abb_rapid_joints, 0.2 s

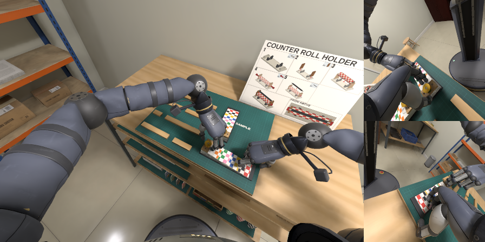R joints 93 87 -122 125 111 -44 -67, 323 -274 25, 0 2 -100, 8 100 2, 34, tips 15 13 110, 15 80 110, 7 43 74, -10 40 66, -21 39 60. L joints 78 3 -89 75 113 -75 -74, 412 -121 69, 1 1 -100, 79 62 1, 36, tips 14 -21 124, 24 -73 126, 6 -73 125, -10 -40 63, -21 -39 57. Torso joints 715. Base. Head -3 51. Camera 125 -4 560, 63 -4 -78, -6 -100 0
T_ROB_R: MoveAbsJ [93.3,87.0,-122.0,124.5,111.1,-44.0,-67.0], vmax, fine, tool0;
T_ROB_R: g_MoveTo 33.8;
T_ROB_R: Set_thumb [15.4,13.1,109.8];
T_ROB_R: Set_index [15.2,80.5,110.2];
T_ROB_R: Set_middle [6.5,43.4,74.0];
T_ROB_R: Set_ring [-9.8,40.3,66.2];
T_ROB_R: Set_little [-21.1,38.9,59.7];
T_ROB_L: MoveAbsJ [77.8,2.6,-89.3,75.3,113.1,-75.4,-74.3], vmax, fine, tool0;
T_ROB_L: g_MoveTo 36.4;
T_ROB_L: Set_thumb [14.4,-21.1,124.4];
T_ROB_L: Set_index [23.5,-72.5,125.7];
T_ROB_L: Set_middle [6.2,-72.7,125.4];
T_ROB_L: Set_ring [-9.9,-40.3,63.3];
T_ROB_L: Set_little [-21.5,-39.4,56.7];
Set_torso [714.5];
Set_base [0.0,0.0,0.0];
Set_head [-3.4,51.1];

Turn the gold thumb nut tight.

T_ROB_R: MoveAbsJ [93.0,86.6,-122.4,124.3,109.9,-44.0,-66.3], vmax, fine, tool0;
T_ROB_R: g_MoveTo 35.3;
T_ROB_R: Set_thumb [15.4,13.2,109.8];
T_ROB_R: Set_index [14.7,82.5,112.9];
T_ROB_R: Set_middle [6.6,43.4,74.2];
T_ROB_R: Set_ring [-9.9,39.8,65.6];
T_ROB_R: Set_little [-20.8,38.8,59.8];
T_ROB_L: MoveAbsJ [79.7,10.4,-92.8,88.8,105.0,-56.6,-44.5], vmax, fine, tool0;
T_ROB_L: g_MoveTo 36.8;
T_ROB_L: Set_thumb [14.5,-21.0,124.4];
T_ROB_L: Set_index [23.5,-72.6,125.7];
T_ROB_L: Set_middle [6.6,-72.5,125.4];
T_ROB_L: Set_ring [-9.9,-40.3,65.3];
T_ROB_L: Set_little [-20.7,-38.9,59.1];
Set_torso [713.1];
